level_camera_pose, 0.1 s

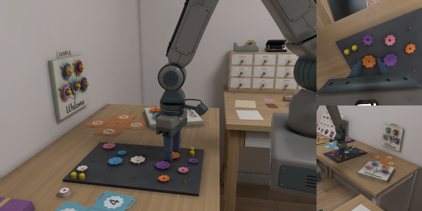R 33 350 704, -1 100 0, -46 -1 -89, 44. Base. Camera 1175, -1 28 96, 100 2 0
R508588426499600500454499411044 B500500500

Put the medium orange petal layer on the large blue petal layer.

R508588426499600500453499412041
